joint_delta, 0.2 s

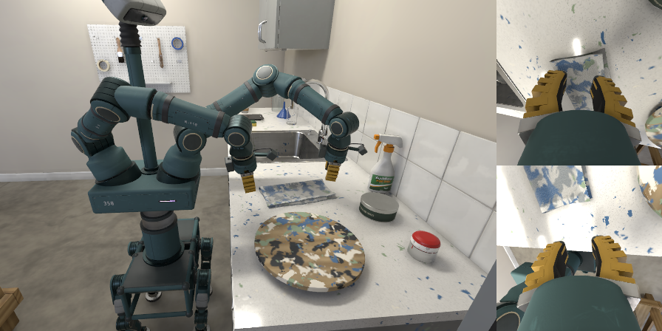R joints -44 70 33 68 -23 65 -15, 303 389 109, -29 18 -94, 96 6 -28, 38. L joints -72 -34 -114 87 -58 79 40, 223 695 93, -26 2 -97, 92 -30 -25, 38. Torso joints 101. Camera 1010 323 486, -91 8 -41, 9 100 1

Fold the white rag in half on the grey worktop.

R539406480614496480535498 L562500556530498465337498
